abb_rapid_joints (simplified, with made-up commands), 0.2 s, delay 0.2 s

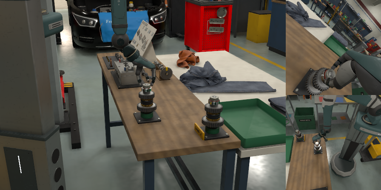R joints 68 62 118 -37 0, 249 -430 173, 0 0 -100, 37 -93 0, 20, tips 15 21 124, 15 69 126, 6 43 72. Torso joints 974. Base. Camera -1203 -833 698, 90 26 -36, 27 -96 -2
MoveAbsJ [68.2,61.6,118.0,-36.6,-0.1], v10, fine, tool0;
g_MoveTo 19.9;
Set_thumb [15.4,21.4,124.4];
Set_index [14.8,69.2,125.8];
Set_middle [6.3,43.4,71.8];
Set_torso [974.0];
Set_base [0.0,0.0,0.0];

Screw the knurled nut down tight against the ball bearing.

MoveAbsJ [68.5,61.6,118.0,-36.5,-0.1], v10, fine, tool0;
g_MoveTo 18.4;
Set_thumb [-1.5,24.4,124.3];
Set_index [32.3,67.0,125.8];
Set_middle [6.2,43.4,71.2];
Set_base [-0.1,0.0,0.0];
